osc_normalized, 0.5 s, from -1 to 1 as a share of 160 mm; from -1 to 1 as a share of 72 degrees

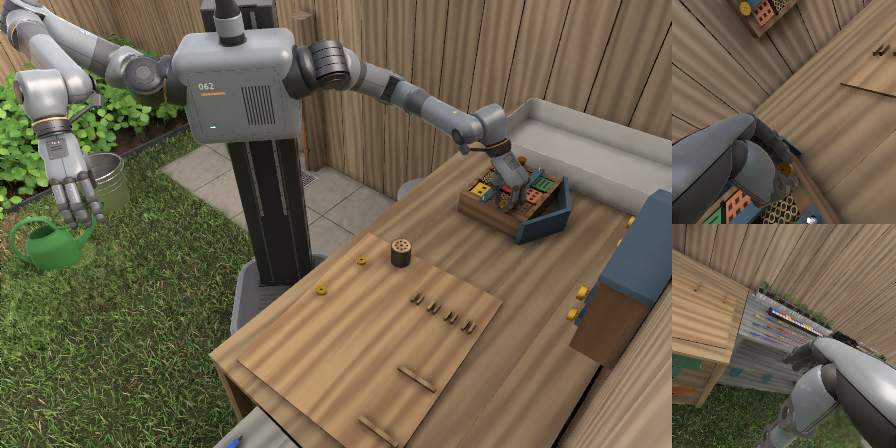R 450 -260 354, 0 1 -100, 94 34 1, 96, tips 17 -13 122, 29 106 123, 6 107 125, -18 107 121. L 250 663 98, 0 -1 -100, -80 -60 1, 15, tips 17 -31 123, 25 -61 124, 6 -64 124, -13 -40 61. Base. Camera 1196 232 946, -73 -1 -68, 3 100 -5

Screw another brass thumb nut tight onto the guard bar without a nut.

[0.000, 0.000, 0.000, 0.000, 0.000, 0.000, -1.00, 0.000, 0.000, 0.000, 0.000, 0.000, 0.000, 0.000, 0.000, 0.000, 0.000, 0.000, 0.000, -0.020, 0.001, 0.005, 0.005, -0.007, -0.798, 0.99, 0.000, 0.000, 0.000, 0.000, 0.000, 0.000, 0.000, 0.000, 0.000, -0.001, -0.011, -0.021, 0.000, 0.000, 0.000]
